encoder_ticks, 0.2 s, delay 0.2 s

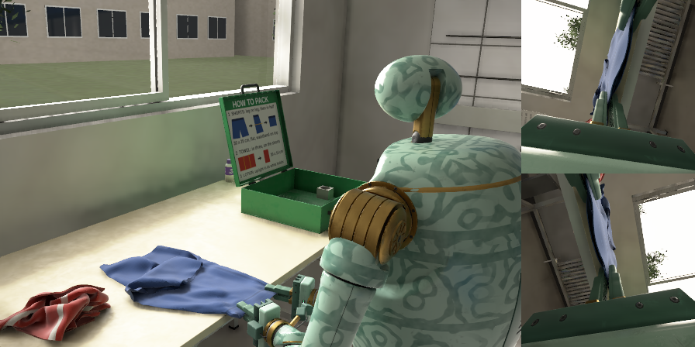R joints -8 5 -25 95 46 20 -147, 464 -93 2, 98 21 0, 0 0 100, 5. L joints 14 19 -61 91 -74 -52 32, 463 32 5, 96 -27 0, 0 -1 -100, 6. Torso joints 333. Base. Camera -224 959 684, 55 -79 -27, -82 -58 3
1962,2110,1762,3128,2576,2279,379,5,2203,2265,1350,3085,1206,1456,2411,6,333,0,0,2048

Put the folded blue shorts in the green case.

1937,2066,1811,3148,2451,2224,492,0,2200,2270,1355,3106,1219,1459,2390,6,333,0,0,2048
